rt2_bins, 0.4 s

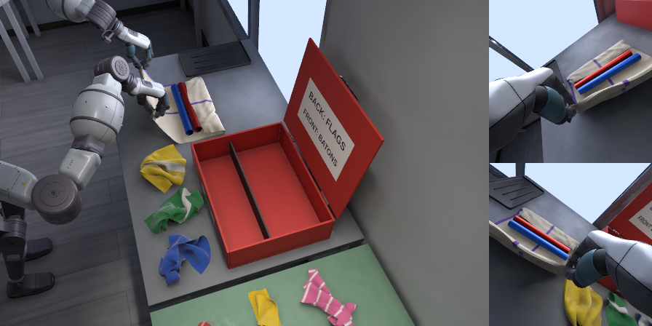R 778 -71 156, -8 0 -100, 100 1 -8, 0, tips 22 53 151, 30 71 154, 6 67 152. L 782 212 156, -8 1 -100, -100 0 8, 0, tips 22 -52 152, 29 -70 155, 6 -63 151. Base. Camera 737 -1238 1254, 20 59 -78, 95 -32 0

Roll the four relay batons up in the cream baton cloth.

0 167 128 146 128 135 128 255 128 128 128 128 128 128 128 128 128 167 128 146 127 134 128 255 128 128 128 128 128 128 128 128 128 128 128 128
